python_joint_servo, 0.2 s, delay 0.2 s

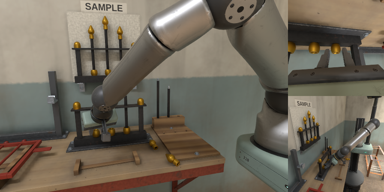R joints -24 55 -52 100 -5 19 73, 604 -260 60, 20 -68 -70, 96 28 -1, 33. Torso joints 479. Base. Camera 550 364 312, -21 -96 -19, -98 21 -1
arm.servo_j([-0.422, 0.963, -0.900, 1.754, -0.088, 0.324, 1.281])
arm.gripper.move(0.033)
torso.move(0.479)
base.move(0.000, 0.000, 0.000)

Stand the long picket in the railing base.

arm.servo_j([-0.497, 0.714, -0.912, 1.891, -0.133, 0.428, 1.172])
arm.gripper.move(0.027)
